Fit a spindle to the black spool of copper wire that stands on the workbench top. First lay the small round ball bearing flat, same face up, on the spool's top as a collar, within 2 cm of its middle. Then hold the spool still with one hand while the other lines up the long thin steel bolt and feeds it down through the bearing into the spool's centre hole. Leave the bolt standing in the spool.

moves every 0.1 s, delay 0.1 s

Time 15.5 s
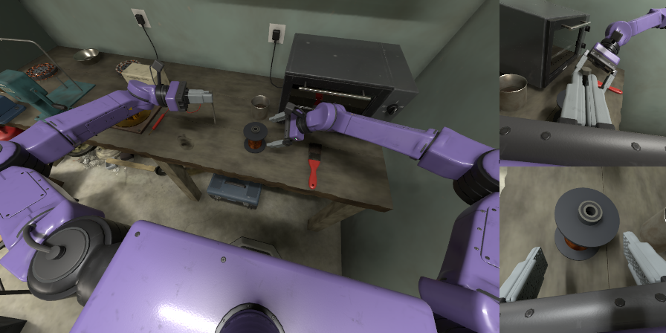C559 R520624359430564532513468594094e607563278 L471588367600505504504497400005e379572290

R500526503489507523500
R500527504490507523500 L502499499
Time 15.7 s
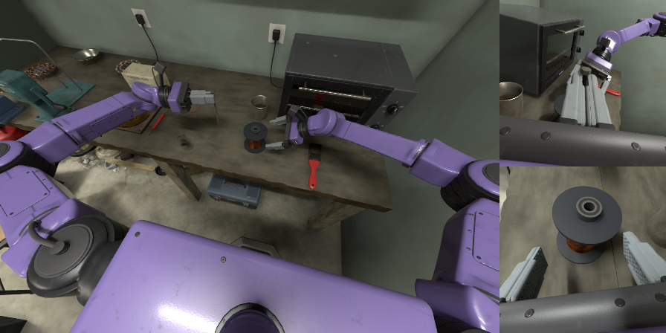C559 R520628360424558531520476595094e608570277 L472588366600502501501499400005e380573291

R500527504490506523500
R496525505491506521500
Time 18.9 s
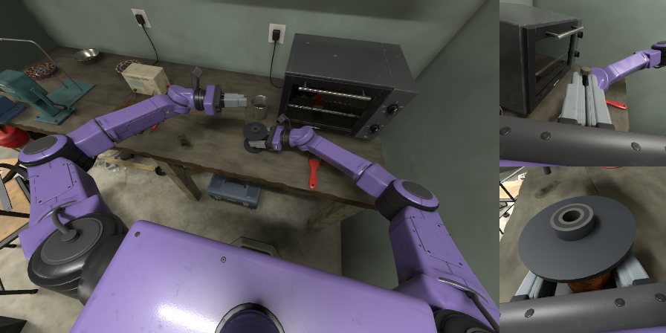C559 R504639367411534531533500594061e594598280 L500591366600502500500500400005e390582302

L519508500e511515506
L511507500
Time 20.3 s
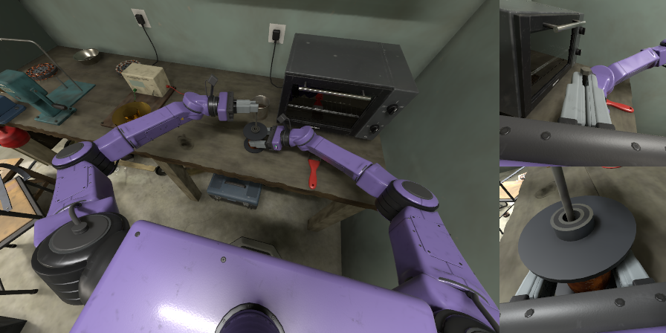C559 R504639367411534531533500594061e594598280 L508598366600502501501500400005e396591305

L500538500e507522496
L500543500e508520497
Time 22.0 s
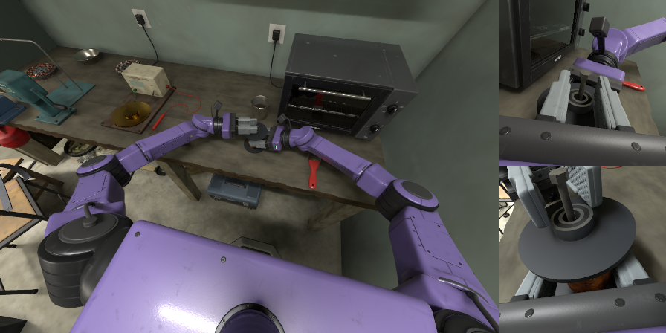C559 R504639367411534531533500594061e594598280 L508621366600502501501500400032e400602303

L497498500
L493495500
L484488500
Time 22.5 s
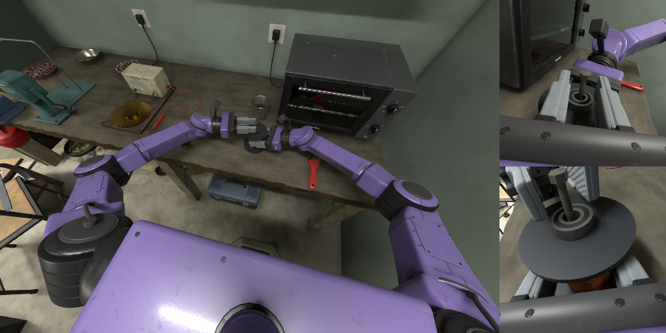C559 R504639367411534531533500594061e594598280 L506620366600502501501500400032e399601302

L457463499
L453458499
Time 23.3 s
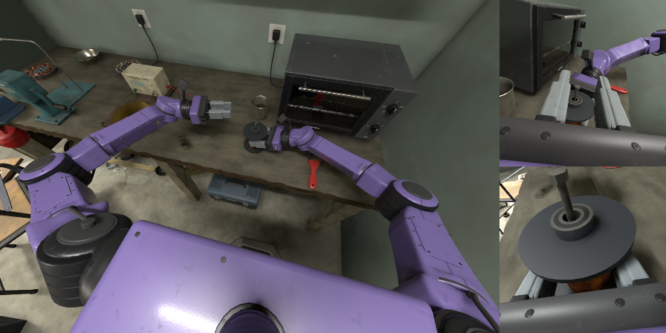C560 R503641368411534531533500594061e594599282 L484602367600502501501500400032e386590295

hold
hold
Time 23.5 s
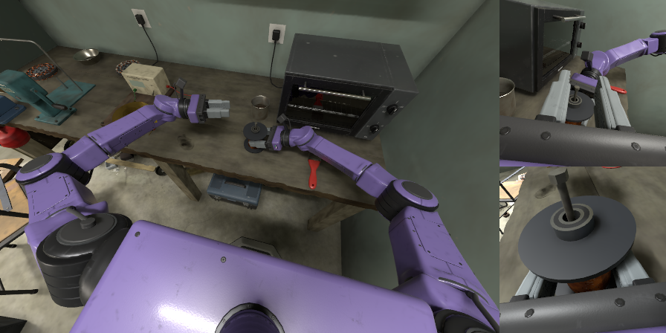C559 R504639367411534531533500594061e594598280 L483600366600502501501500400032e385588294

hold
R500500500500500500533
hold
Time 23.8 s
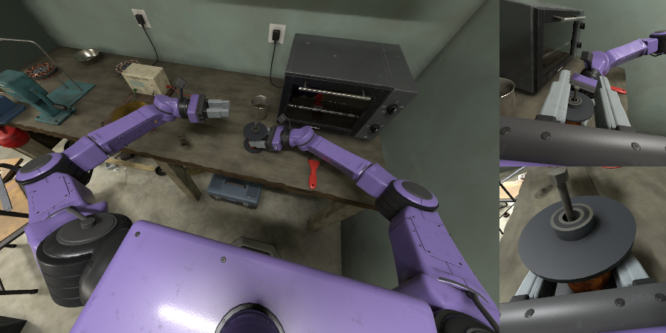C559 R504639367411534531533500594061e594598280 L483600366600502501501500400032e385588294

hold
hold
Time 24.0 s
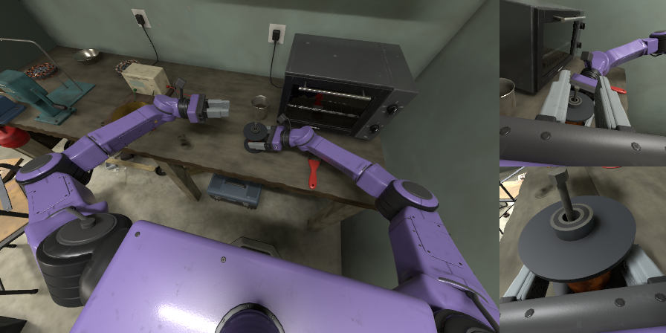C559 R504640367411534531533500594093e594598280 L483600366600502501501500400032e385588294

R503499499
R508499497
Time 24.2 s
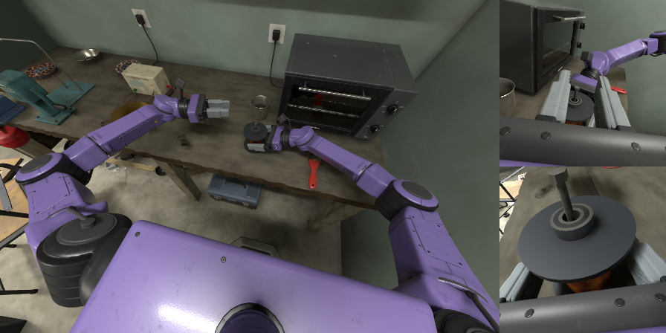C559 R504640367411534531533500594094e594598280 L483600366600502501501500400032e385588294

R518498494
R530498490
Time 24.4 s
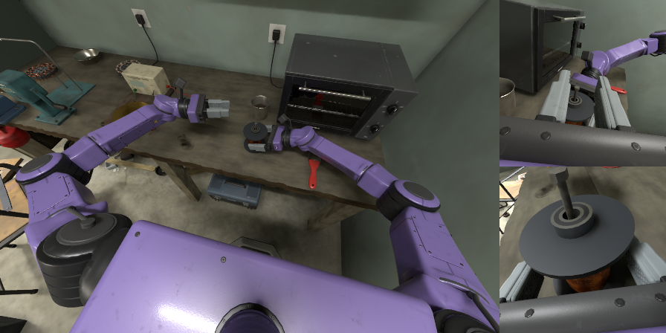C559 R505639367411534531533500594094e594598280 L483600366600502501501500400032e385588294

R541493486
R547485483
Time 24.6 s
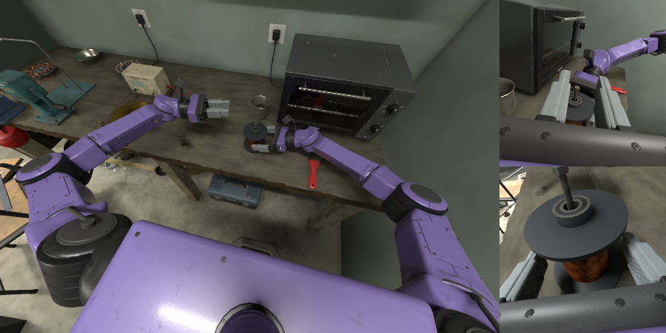C559 R510639365411534532534500594094e597598278 L483600366600502501501500400032e385588294

R548475483
R545465484
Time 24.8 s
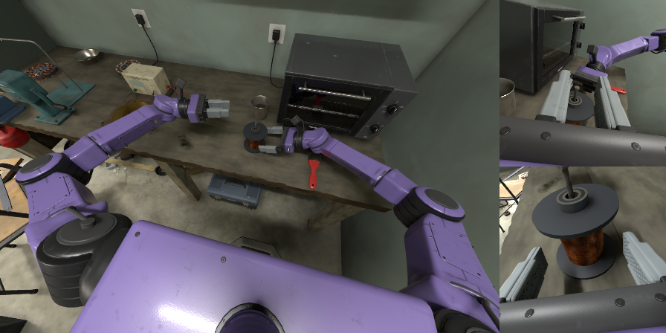C559 R517637363412534532534500594094e603597275 L483600366600502501501500400032e385588294

R538463486e531475481
R529468489
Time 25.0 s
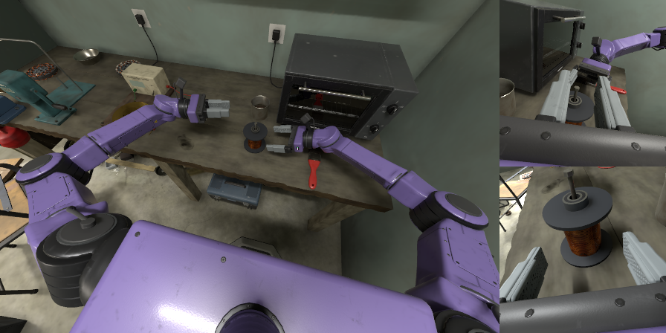C559 R524632360412534532534500594094e609594271 L483600366600502501501500400032e385588294

R518478493
R510488496
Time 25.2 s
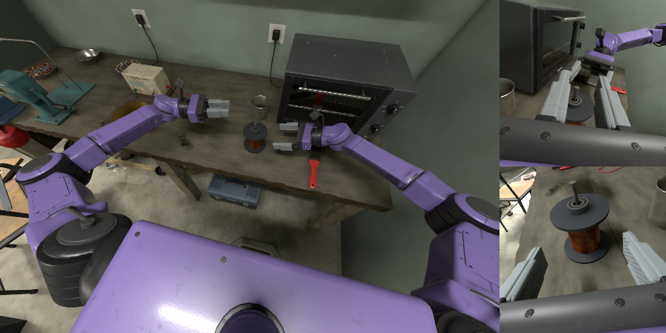C560 R528628360411534531533500594094e614591270 L483601367600502501501500400032e385589295

hold
hold
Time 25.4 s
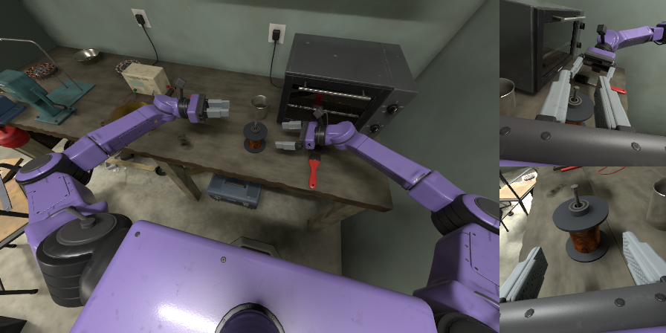C560 R530626359411534531533500594094e615589269 L483601367600502501501500400032e385589295

hold
hold
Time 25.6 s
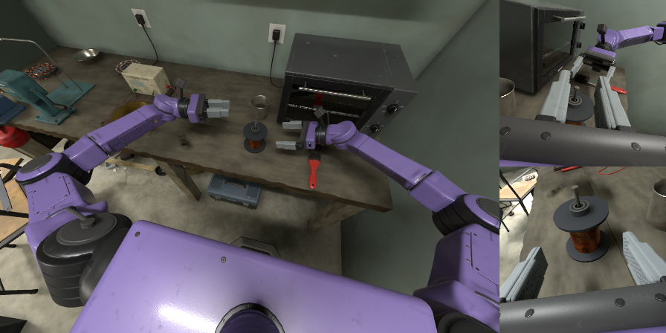C559 R530624358411534531533500594094e615588267 L483600366600502501501500400032e385588294

hold
hold
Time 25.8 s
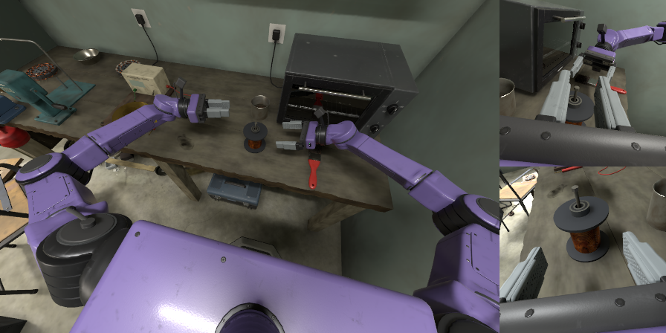C559 R530624358411534531533500594094e615588267 L483600366600502501501500400032e385588294

hold
hold
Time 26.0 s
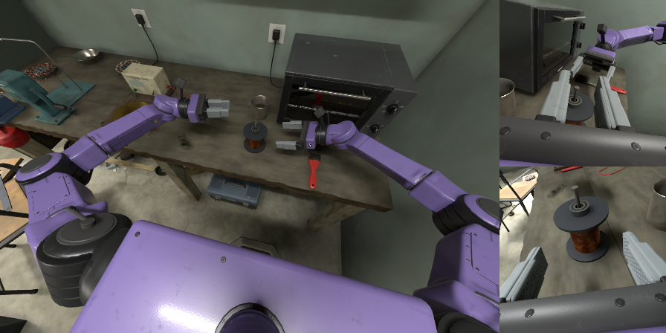C559 R530624358411534531533500594094e615588267 L483600366600502501501500400032e385588294

hold
hold
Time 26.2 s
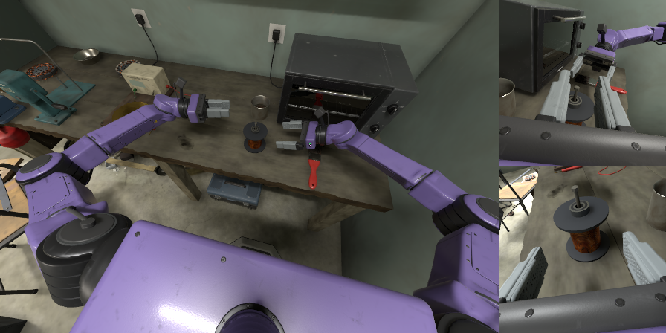C559 R530624358411534531533500594094e615588267 L483600366600502501501500400032e385588294

done
